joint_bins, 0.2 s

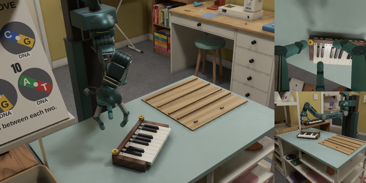R joints 23 78 56 -37 -109 -137, 595 -286 166, 0 0 -100, -7 100 0, 68, tips 0 -42 152, 37 21 152, -37 21 152. Torso joints 418. Base. Camera 1498 -778 836, -73 50 -47, 59 80 -6

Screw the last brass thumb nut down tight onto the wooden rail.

128 127 133 127 125 126 117 128 128 128 128 128 128 128 128 128 128 128 128 128
